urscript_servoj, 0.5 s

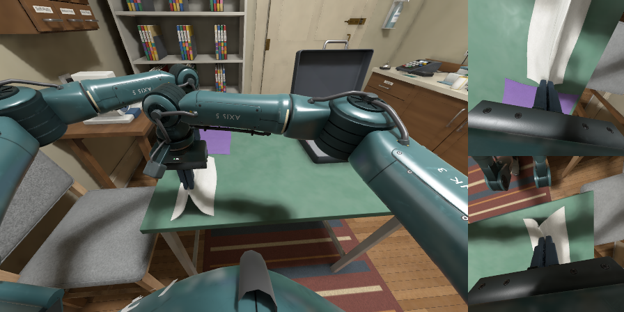R joints 97 -11 -88 79 -83 92 -99, 367 150 99, -1 0 -100, -16 99 0, 2. L joints 99 33 -95 79 -82 91 -125, 542 180 99, 0 0 -100, -17 99 0, 2. Torso joints 261. Base. Head 6 40. Camera 114 8 418, 76 7 -65, 10 -100 0
servoj([1.6917, -0.1935, -1.5285, 1.3714, -1.4501, 1.6114, -1.7276]) # right
rq_move(250) # right
servoj([1.7291, 0.5754, -1.6580, 1.3750, -1.4389, 1.5955, -2.1755]) # left
rq_move(250) # left
set_torso([0.261])
set_base([0.000, 0.000, 0.0000])
set_head([0.0981, 0.7014])

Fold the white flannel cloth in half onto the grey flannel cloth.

servoj([1.7652, -0.1746, -1.4777, 1.3414, -1.4363, 1.6535, -1.7744]) # right
rq_move(253) # right
servoj([1.7886, 0.5266, -1.6293, 1.2928, -1.4409, 1.6377, -2.2122]) # left
rq_move(251) # left
